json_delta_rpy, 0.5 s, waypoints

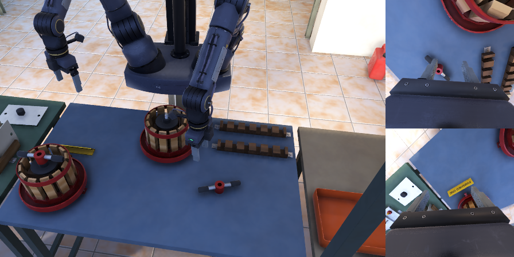R 343 -372 248, 0 0 -100, 56 83 0, 100. L 532 114 121, 2 8 -100, -92 40 1, 58. Base. Camera 1242 119 931, -71 -3 -70, -5 100 0

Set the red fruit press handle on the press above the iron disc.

{"right": {"position": {"x": -0.1, "y": 0.3, "z": 0.3}}, "left": {"position": {"x": 71.7, "y": 67.1, "z": -54.3}, "rotation": {"roll": -4.1, "pitch": 1.2, "yaw": 37.6}}, "base": {"forward": 0.0, "left": 0.1, "turn_left": 0.0}}
